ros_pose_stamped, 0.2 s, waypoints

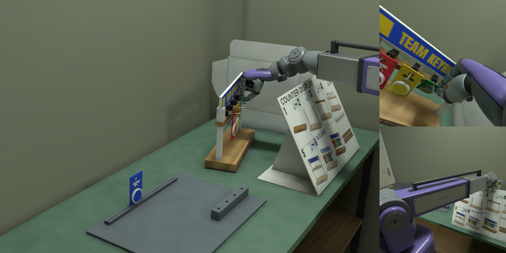R 781 -203 179, 34 7 -94, 93 11 35, 0, tips 16 41 123, 17 54 121, 6 34 78, -8 29 69, -17 31 61. Base. Camera 79 1247 697, 50 -79 -36, -84 -54 2
pose: {position: {x: 0.7810, y: -0.2030, z: 0.1786}, orientation: {x: 0.651, y: 0.738, z: 0.142, w: 0.107}}
gripper: {position: 0.0000}
thumb: {thumb_x: 0.0159, thumb_y: 0.0413, thumb_z: 0.1226}
index: {index_x: 0.0174, index_y: 0.0540, index_z: 0.1205}
middle: {middle_x: 0.0063, middle_y: 0.0339, middle_z: 0.0780}
ring: {ring_x: -0.0080, ring_y: 0.0292, ring_z: 0.0686}
little: {little_x: -0.0172, little_y: 0.0306, little_z: 0.0612}
base: {forward: 0.0000, left: 0.0000, turn_left: 0.000}

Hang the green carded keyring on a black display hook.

pose: {position: {x: 0.7824, y: -0.2025, z: 0.1780}, orientation: {x: 0.651, y: 0.737, z: 0.145, w: 0.109}}
thumb: {thumb_x: 0.0166, thumb_y: 0.0495, thumb_z: 0.1195}
index: {index_x: 0.0178, index_y: 0.0499, index_z: 0.1187}
middle: {middle_x: 0.0066, middle_y: 0.0328, middle_z: 0.0759}
ring: {ring_x: -0.0083, ring_y: 0.0293, ring_z: 0.0672}
little: {little_x: -0.0167, little_y: 0.0305, little_z: 0.0626}
base: {forward: 0.0001, left: 0.0000, turn_left: 0.000}
